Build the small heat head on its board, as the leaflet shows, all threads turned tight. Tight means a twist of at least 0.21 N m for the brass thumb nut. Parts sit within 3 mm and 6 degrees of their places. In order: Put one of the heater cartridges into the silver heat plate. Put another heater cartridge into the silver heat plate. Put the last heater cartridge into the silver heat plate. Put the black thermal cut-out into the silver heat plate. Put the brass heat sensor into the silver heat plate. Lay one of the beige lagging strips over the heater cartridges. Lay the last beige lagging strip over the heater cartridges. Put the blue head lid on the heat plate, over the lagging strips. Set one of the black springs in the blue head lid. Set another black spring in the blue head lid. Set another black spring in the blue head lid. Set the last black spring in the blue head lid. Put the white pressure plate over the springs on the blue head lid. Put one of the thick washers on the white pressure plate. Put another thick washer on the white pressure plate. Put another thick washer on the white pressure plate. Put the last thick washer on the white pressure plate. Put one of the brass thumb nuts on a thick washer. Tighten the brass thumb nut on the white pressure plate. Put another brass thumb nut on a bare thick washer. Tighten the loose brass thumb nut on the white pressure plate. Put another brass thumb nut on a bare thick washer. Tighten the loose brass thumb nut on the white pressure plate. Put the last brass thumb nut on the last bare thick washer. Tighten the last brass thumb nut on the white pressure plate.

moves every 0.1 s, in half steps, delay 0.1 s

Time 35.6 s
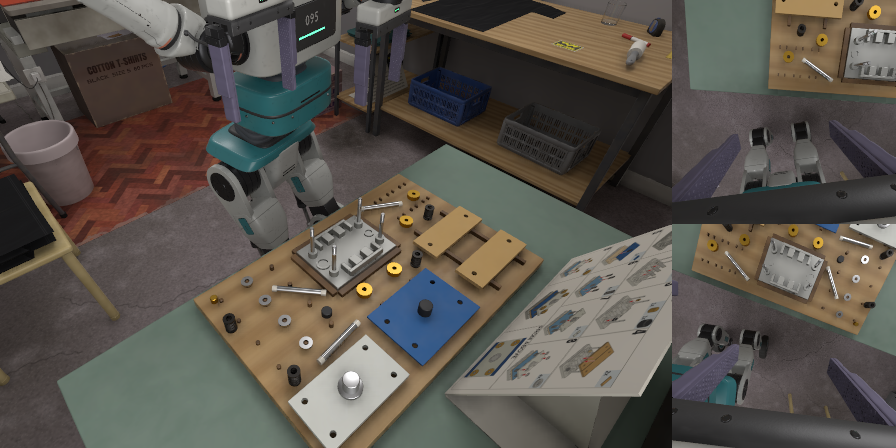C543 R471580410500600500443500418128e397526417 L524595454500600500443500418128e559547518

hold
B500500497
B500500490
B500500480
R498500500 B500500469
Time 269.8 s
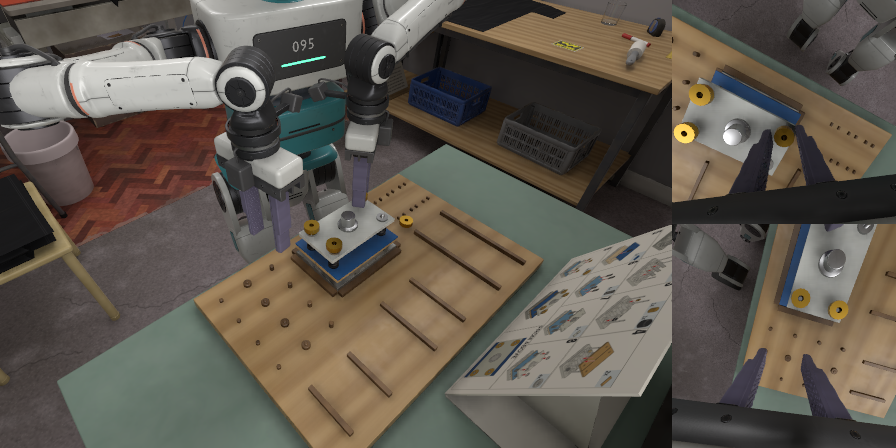C543 R475617367500600500577500436051e401559376 L514625403500600500510500600034e562535456

L500500500500438500500
L500500500500480500500
hold
L500500500500500500489
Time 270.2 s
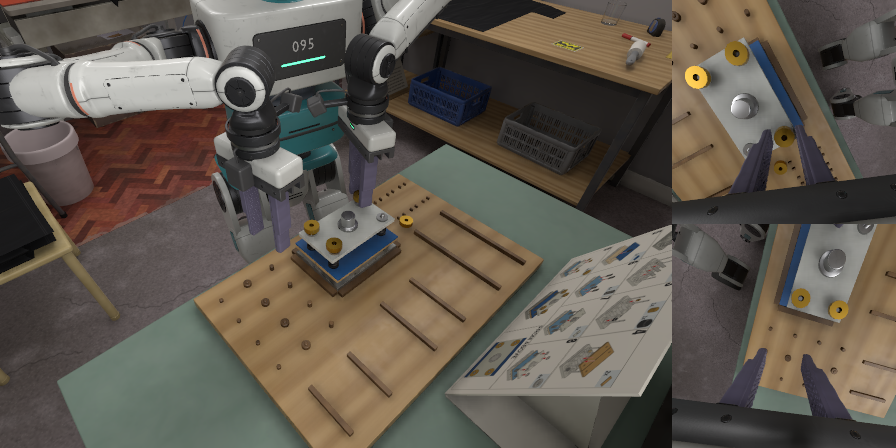C543 R475617367500600500577500436051e401559376 L514625402500600500462500592034e559531457

hold
hold
hold
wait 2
L502500500500508500494
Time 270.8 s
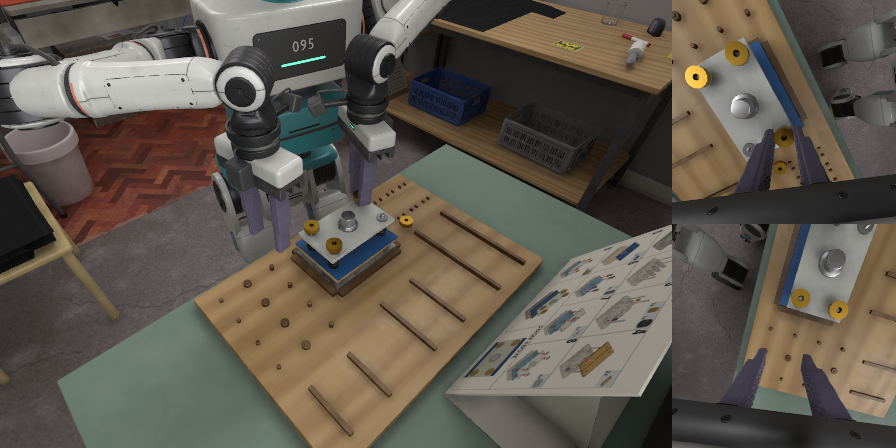C543 R475617367500600500577500436051e401559376 L514625403500600500462500592027e559531457

L502500500500546500500
L500500500500588500500e515518494
L500500500500606500500
L500500500500608500500
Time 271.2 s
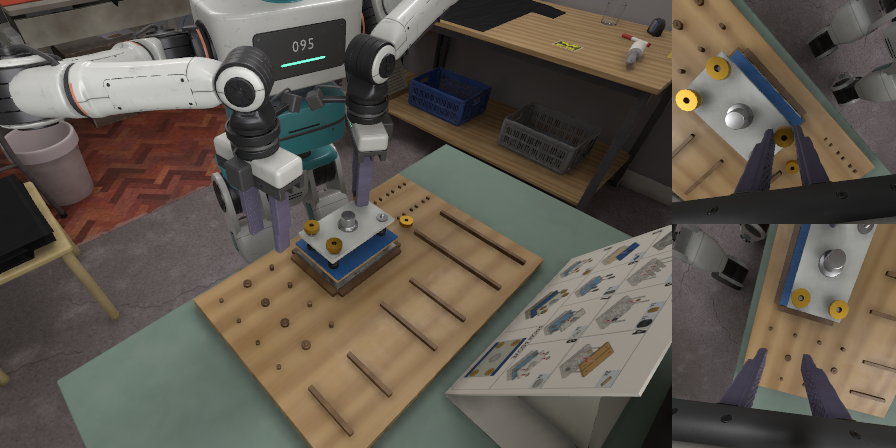C543 R475617367500600500577500436051e401559376 L514625403500600500496500600027e561533456

L502500500500608500500
L500500500500608500500
L500500500500608500500
L500500498500608500500
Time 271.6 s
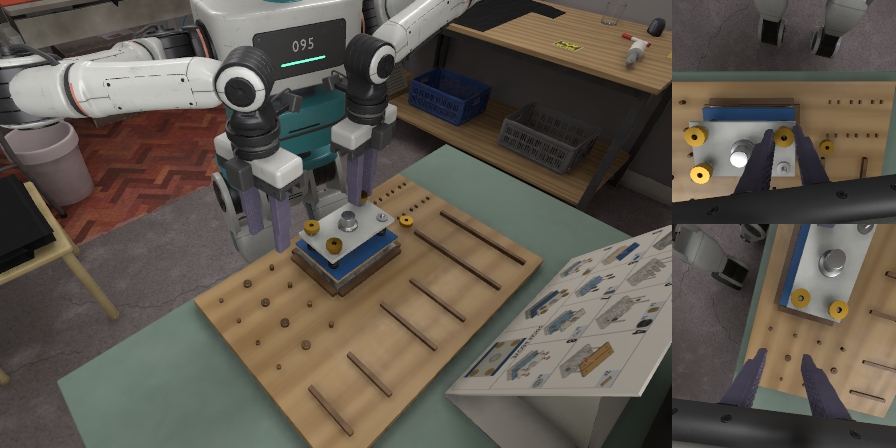C543 R475617367500600500577500436051e401559376 L514625403500600500571500571027e565540454

L500500498500610500500
L500500498500610500500
L500500498500608500500e510520497
L500500498500608500500
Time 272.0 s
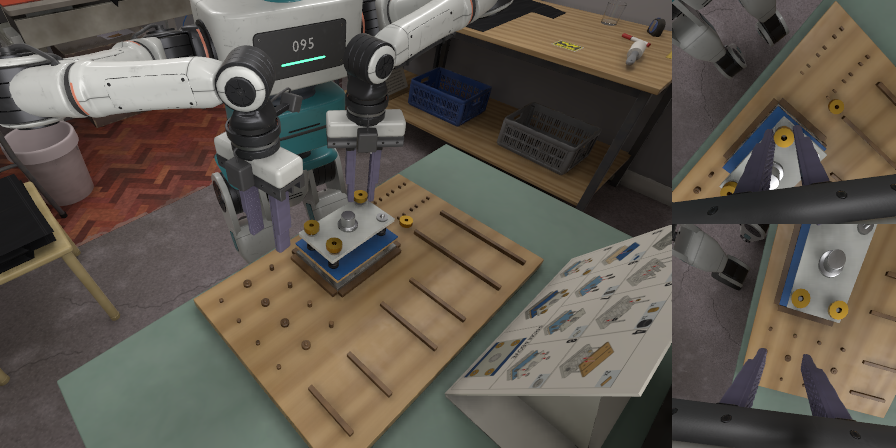C543 R475617367500600500577500436051e401559376 L514625403500600500600500495027e569546453

L500500498500608500500
L500500498500608500500
L498500500500608500500
L498500500500610500500e504516497
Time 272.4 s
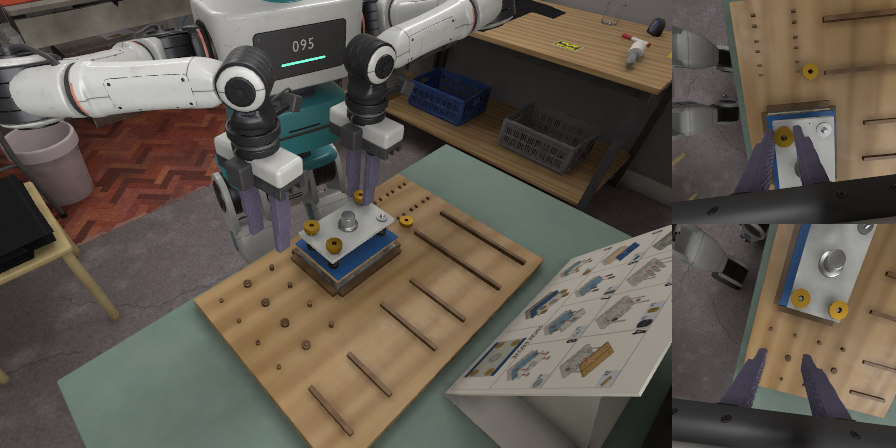C543 R475617367500600500577500436051e401559376 L514625403500600500564500423027e571551452

L498500500502610500500
L498500500502608500500
L498500500500608500500
L498500500500610500500
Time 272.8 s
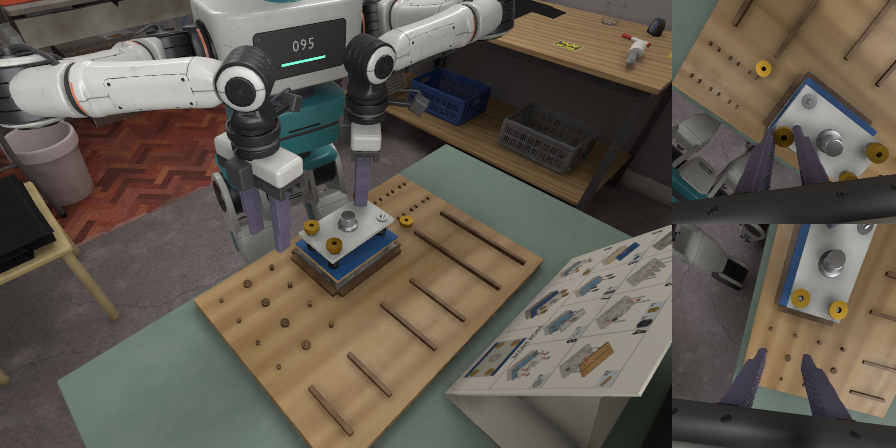C543 R475617367500600500577500436051e401559376 L514625403501600500486500401027e571555451

L498500500502610500500e502512498
L498500500502608500500
L498500500502608500500
L500500500500610500500
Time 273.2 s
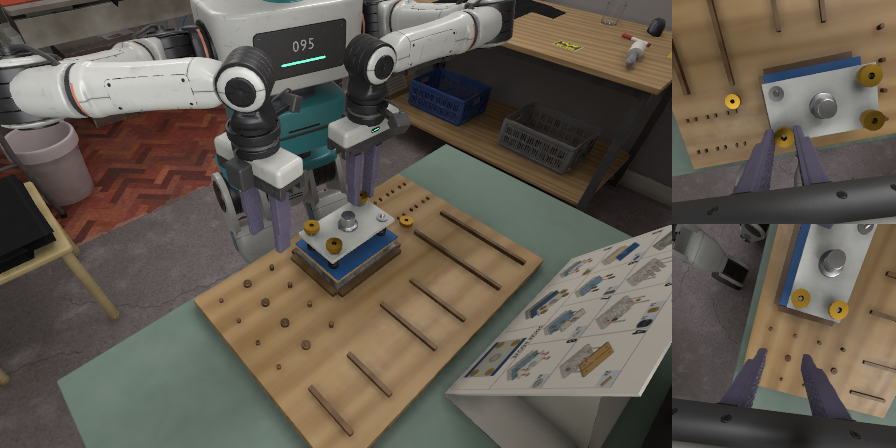C543 R475618367500600500577500436051e401559376 L514625402500600500423500436027e572559450

L500500502500610500500
L500500502500608500500
L500500502500608500500e500508498
L500500500500602500500
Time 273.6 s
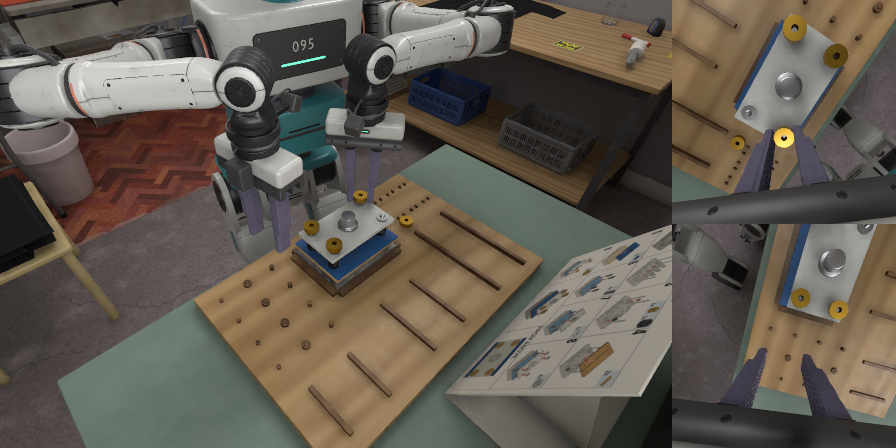C543 R475618367500600500577500436051e401559376 L514625402500600500401500514027e573562450

L500500500500562500500
L500500500500520500500
hold
hold
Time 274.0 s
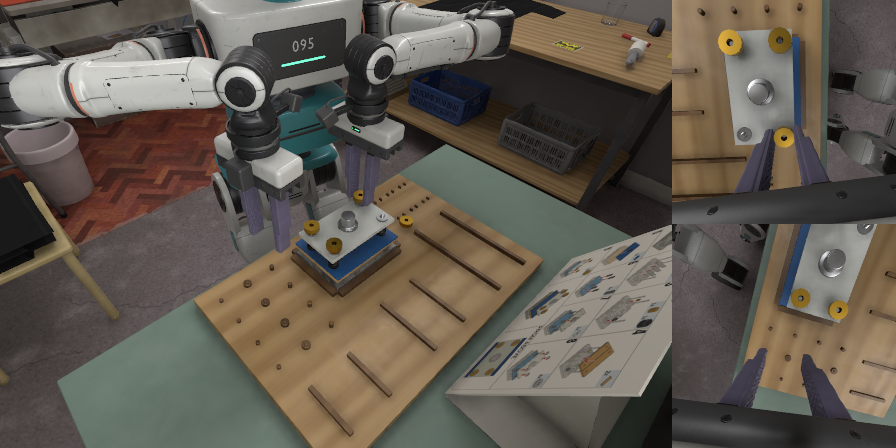C543 R475617367500600500577500436051e401559376 L514625403500600500425500567027e573564450

L500500500500500500510
L500500500500500500506
hold
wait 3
L500500500500476500500
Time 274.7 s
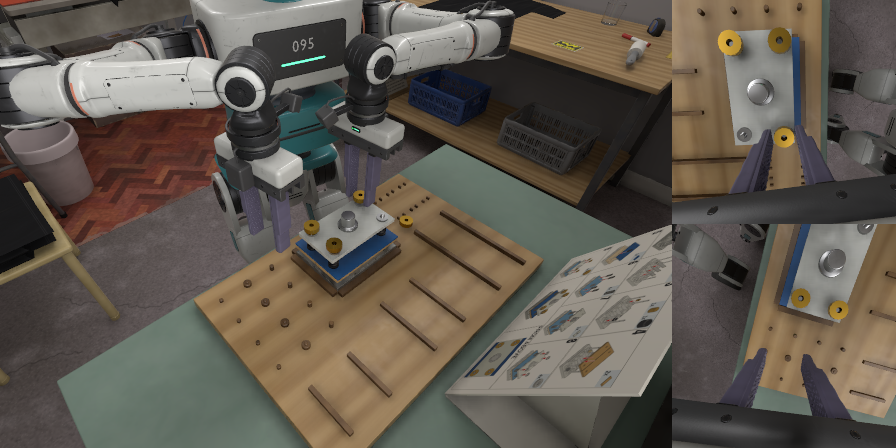C543 R475618367500600500577500436051e401559376 L514625402500600500425500567033e573564450

L500500500500432500500
L500500500500402500500
L500500500500392500500e496480501
L500500500500390500500
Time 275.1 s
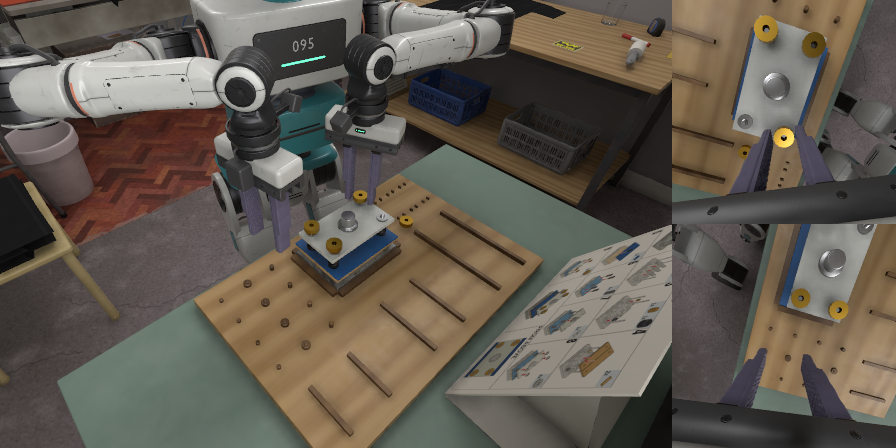C543 R475617367500600500577500436051e401559376 L514625403500600500404500528033e573562450

L500500500500392500500
L500500500500392500500
L500500500500392502500
L500500502500392502500
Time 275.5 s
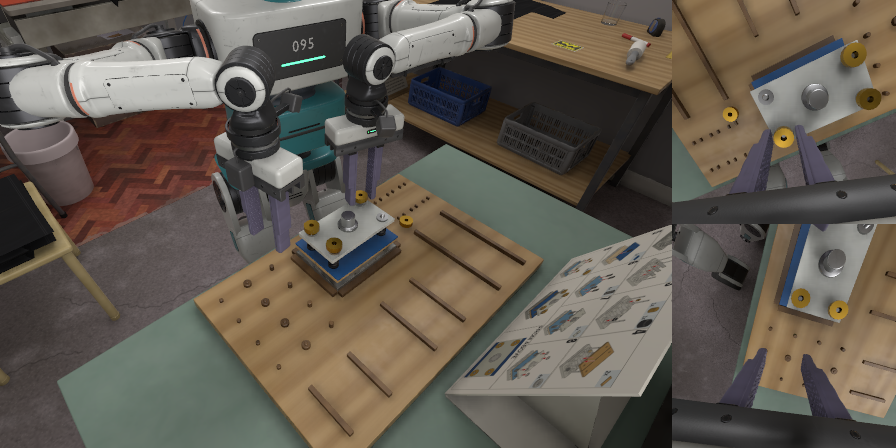C543 R475617367500600500577500436051e401559376 L514626402501600500410501457033e572559450

L500500500500390500500
L500498500500390500500e496478503
L500500500500392500500
L500500500500392500500
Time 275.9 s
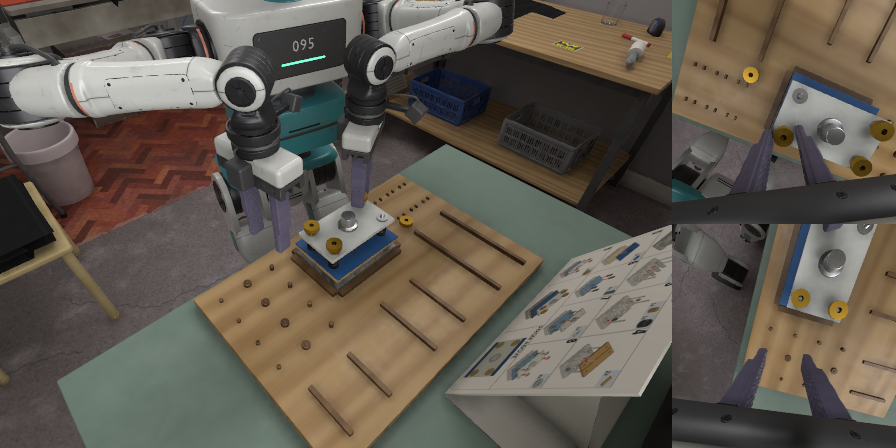C543 R475617367500600500577500436051e401558376 L514625403500600500482500402033e571555451

L500500500500392500500
L500498500498392500500e493476505
L500500500500392500500
L500500500500392500500
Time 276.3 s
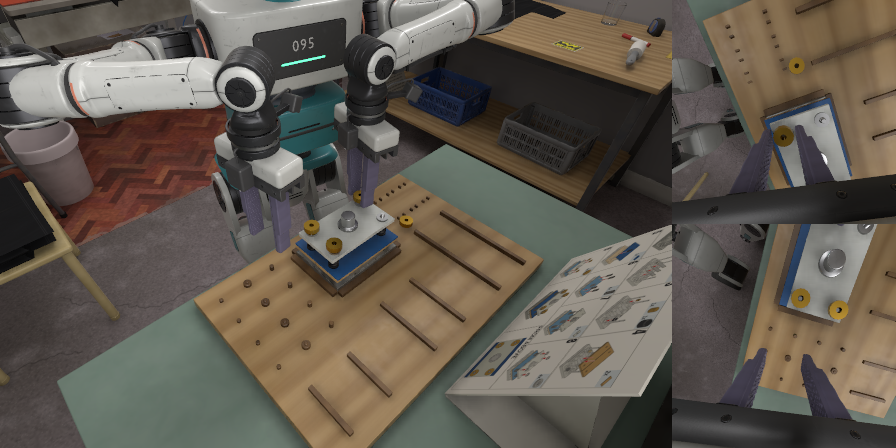C543 R475618367500600500577500436051e401559376 L514625403500600500560500420033e570551452

L500500500500392500500
L500500500498392500500e491472507
L500500500500392500500
L500500500500392500500
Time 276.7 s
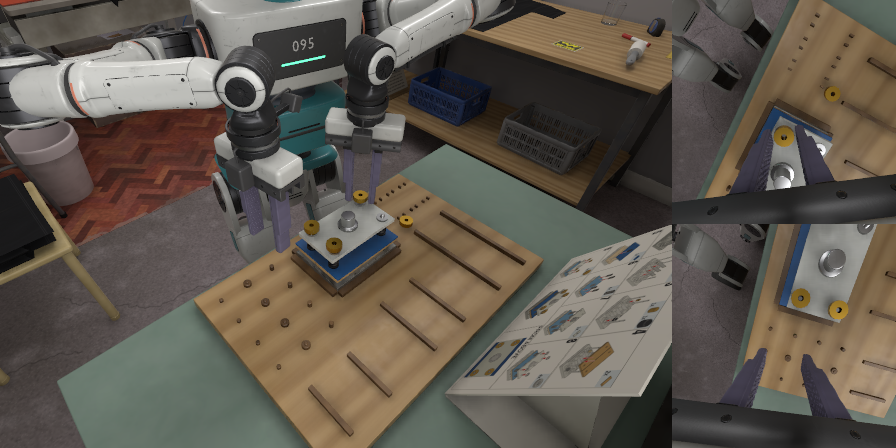C543 R475617367500600500577500436051e401558376 L514626403500600500600500491033e569546453

L500500500500390500500
L500500500500390500500
L500500500500392500500
L500500500500392500500e479466509
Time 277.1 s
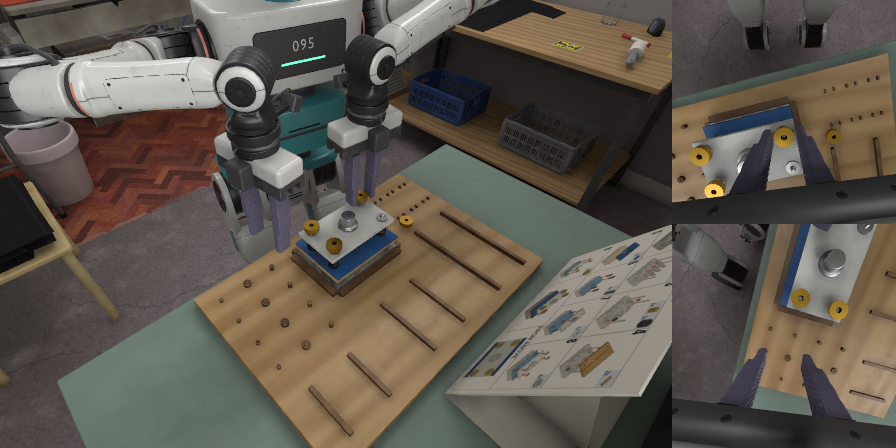C543 R475617367500600500577500436051e401558376 L514625402500600500574500568033e566541454

L500498500500392500500
L500498500500392500500
L500500500500392500500
L500500500500416500500
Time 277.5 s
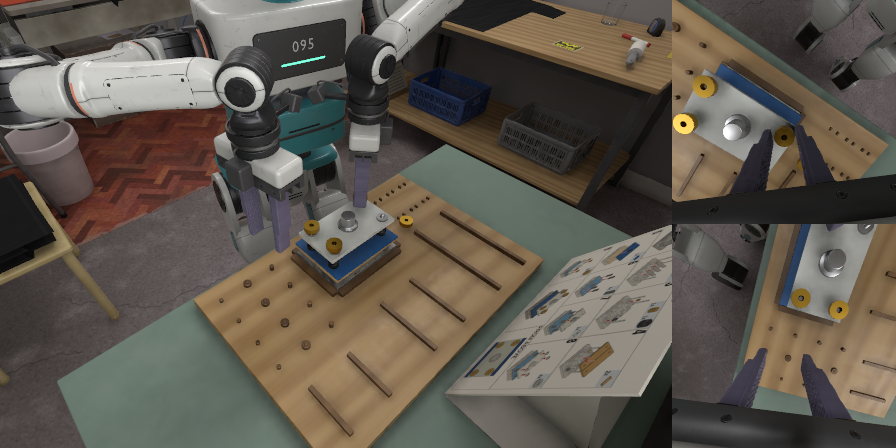C543 R475617367500600500577500436051e401559376 L514625403500600500500500600033e562534456

L500500500500460500500
hold
hold
L500500502500502500489
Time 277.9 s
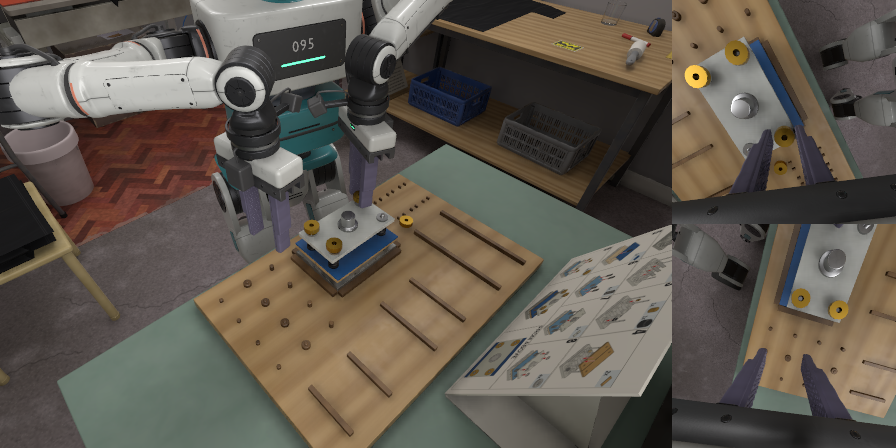C543 R475617367500600500577500436051e401559376 L514625402500600500462500592033e559531457

hold
hold
hold
hold
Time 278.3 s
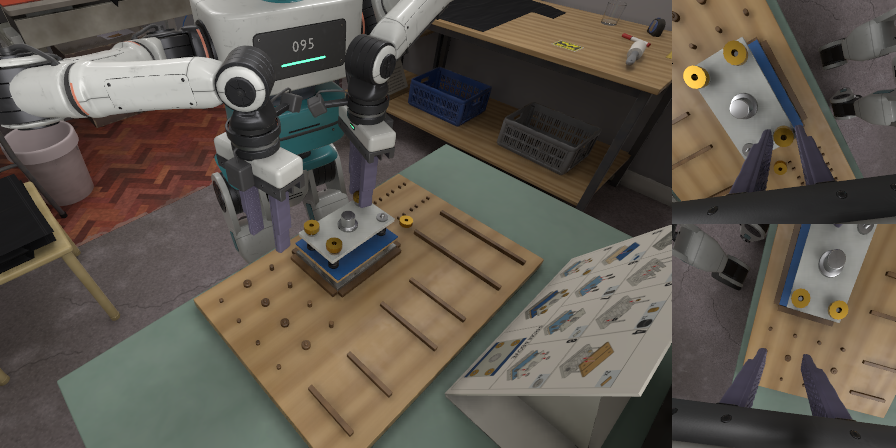C543 R475617367500600500577500436051e401559376 L514625403500600500462500593033e559531457

hold
L500500500500524500500
L500500500500568500495
L500500500500600500500
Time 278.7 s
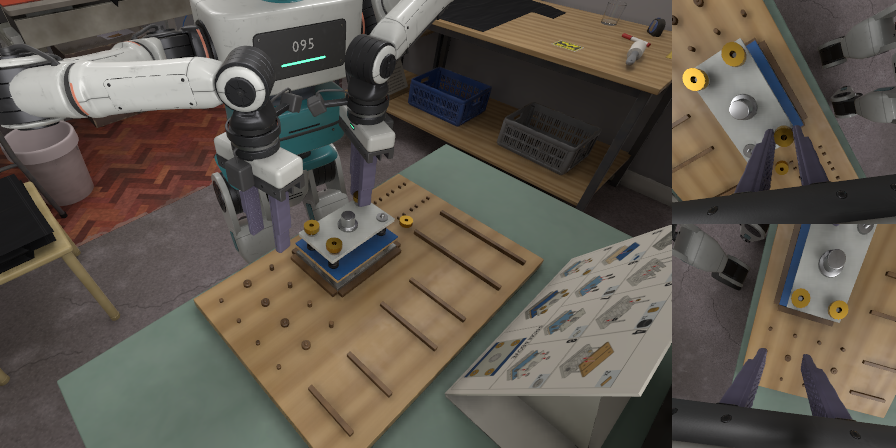C543 R475617367500600500577500436051e401559376 L514625403500600500469500595026e560532457

L500500500500608500500
L500500500500608500500
L500500500500608500500
L500500500500608500500
